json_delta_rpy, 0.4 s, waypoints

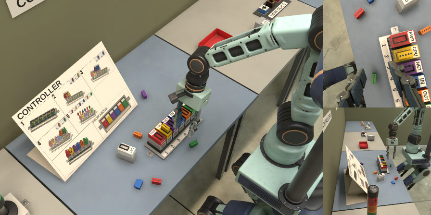R 324 164 141, 0 20 -98, 100 2 1, 48. Base. Camera -85 769 1167, 40 -47 -79, -76 -65 0

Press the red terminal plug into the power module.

{"arm": {"position": {"x": -15.9, "y": 142.6, "z": -62.7}, "rotation": {"roll": -10.1, "pitch": 0.0, "yaw": 25.6}}, "base": {"forward": -0.2, "left": -0.1, "turn_left": 0.0}}
